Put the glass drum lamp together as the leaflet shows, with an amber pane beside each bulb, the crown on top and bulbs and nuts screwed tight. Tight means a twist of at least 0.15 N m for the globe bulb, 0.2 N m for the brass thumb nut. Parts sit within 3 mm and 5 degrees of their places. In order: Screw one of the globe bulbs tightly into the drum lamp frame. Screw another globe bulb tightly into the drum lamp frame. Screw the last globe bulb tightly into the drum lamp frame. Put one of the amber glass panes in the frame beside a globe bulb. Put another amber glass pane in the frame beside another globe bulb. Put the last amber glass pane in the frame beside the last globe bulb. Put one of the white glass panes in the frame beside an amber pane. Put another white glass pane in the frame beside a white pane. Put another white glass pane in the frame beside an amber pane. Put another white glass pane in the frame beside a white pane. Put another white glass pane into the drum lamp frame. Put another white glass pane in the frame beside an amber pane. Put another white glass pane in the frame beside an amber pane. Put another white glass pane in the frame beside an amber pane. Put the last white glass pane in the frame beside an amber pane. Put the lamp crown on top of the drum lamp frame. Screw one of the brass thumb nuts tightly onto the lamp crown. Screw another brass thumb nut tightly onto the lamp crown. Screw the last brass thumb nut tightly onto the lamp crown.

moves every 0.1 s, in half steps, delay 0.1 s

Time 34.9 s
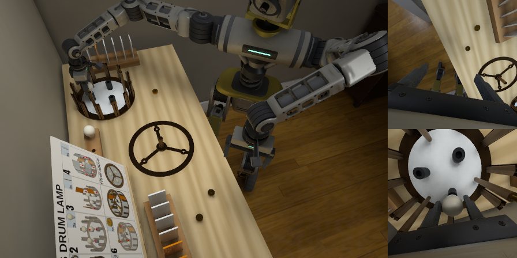C554 R390722462500600500527500404053e446646502 L546682353500600500405500531110e606595376

R500500502500398502500
R500500502500398500500
R500500500500398500500e500504500
R500500498500396500500
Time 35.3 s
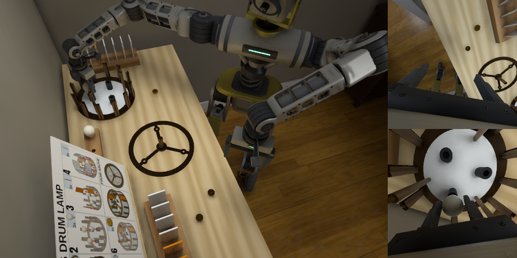C554 R390722462500600500586500449053e446646502 L546682353500600500405500531110e606595376

R500500500500396500500
R500500500500398500500
R500500500500398500500e502506500
R500500500500398500500
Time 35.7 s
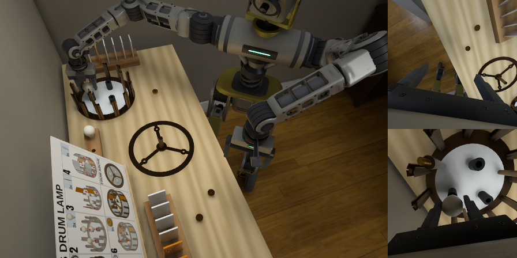C554 R390722462500600500597500524053e446646502 L546682353500600500405500531110e606596376

R500500500498404500500
R500502500500440500500
R500500500500478500460
R500500500500496500460
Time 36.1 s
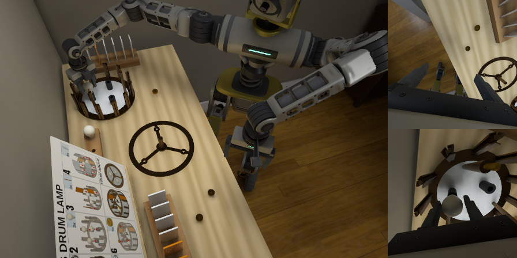C554 R390722462500600500564500577053e446646502 L546682353500600500405500531110e606595376

R500500500500500500460
R500500500500500500490
R500500500500500500490
R500500500500500500490
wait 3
R500500500500544500500
R500500500500588500500e500504500
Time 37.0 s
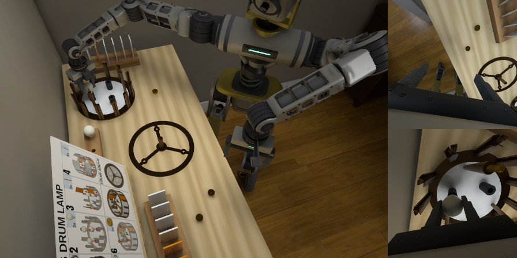C554 R390722462500600500571500570043e446646502 L546682353500600500405500531110e606595376

R500500500500604500500
R500500500500604500500
R500500500500606500500
R500500500500606500500e500502500
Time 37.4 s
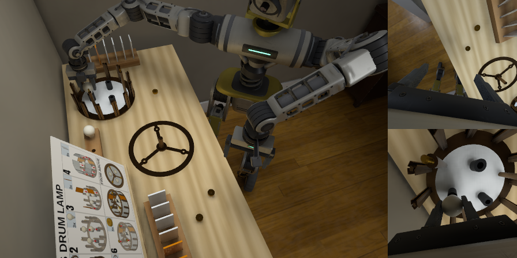C554 R390722462500600500600500509043e446646502 L546682353500600500405500531110e606595376

R500500500500604498500
R500500500500604498500
R500500500500606498500e500500500
R500500500500606498500
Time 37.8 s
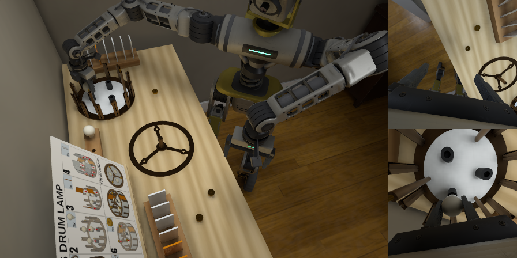C554 R390722462500600500570500429043e446646502 L546682353500600500405500531110e606595376

R500500500500606498500
R500500500498606498500
R500500500498604500500e500504500
R498500500498604500500
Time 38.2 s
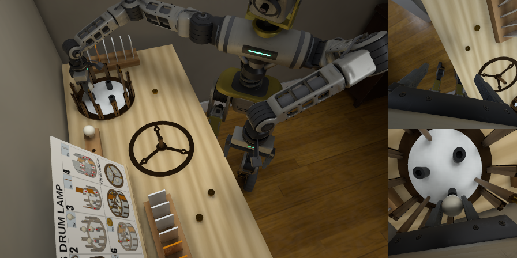C554 R390722462500600500509500400043e446645502 L546682353500600500405500531110e607596376

R498500500498606500500
R498500500498606500500
R498500500498606500500e502504502
R498500500498606500500
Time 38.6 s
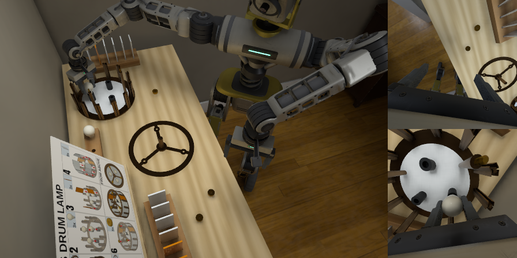C554 R390722462500600500436500423043e446645501 L546682353500600500405500531110e606595376

R498500500498606500500
R498500500500604500500
R498500500500604500500e502502500
R500500500500606500500
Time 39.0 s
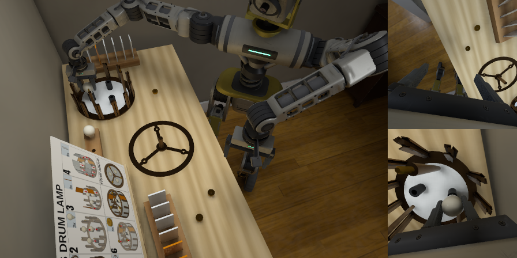C554 R390722462500600500400500491043e446645501 L546682353500600500405500531110e606595376

R500500500500606500500
R500500500500598500500
R500500500500562500500
R500500500500524500510
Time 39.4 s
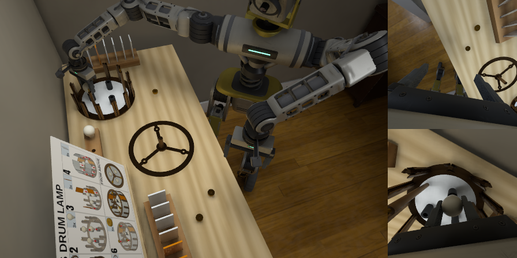C554 R390722462500600500420500560043e446645501 L546682353500600500405500531110e606595376

hold
R500500500500498500500
R500500500500488500500e502508502
R500498500500472500500
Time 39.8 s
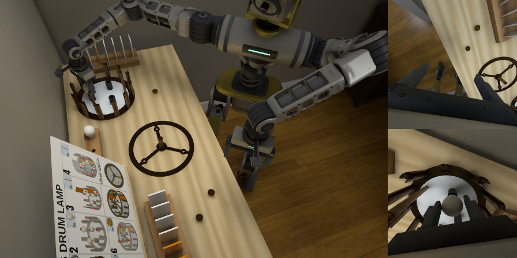C554 R390722462500600500420500561053e446645501 L546682353500600500405500531110e606595376

R500498502500442500500
R500500502500414500500
R500500500500400500500
R500500498500396500500e502504500
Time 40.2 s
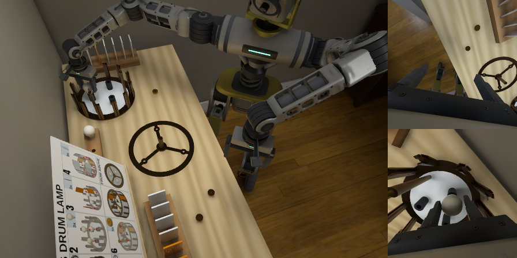C554 R390722462500600500402500518053e446645502 L546682353500600500405500531110e606595376

R500500500500396500500
R500500500500398500500
R500500500500398502500
R500500500498398502500e502504504
